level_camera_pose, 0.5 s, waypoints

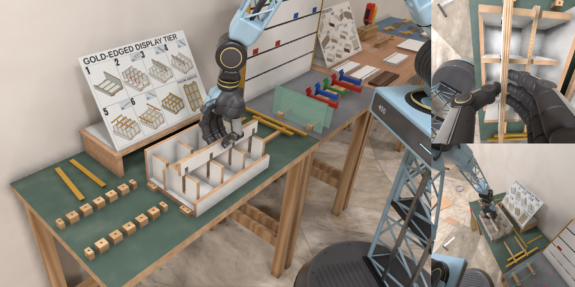R 37 611 958, -5 100 5, -73 -7 68, 5, tips 0 -14 174, 30 14 177, 0 14 177, -30 15 177. Base. Camera 768, 2 55 84, 100 -3 0
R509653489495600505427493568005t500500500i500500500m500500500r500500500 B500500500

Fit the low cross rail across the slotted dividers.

R510659489495600506427492568000t500536478i500479490m500480491r500479491
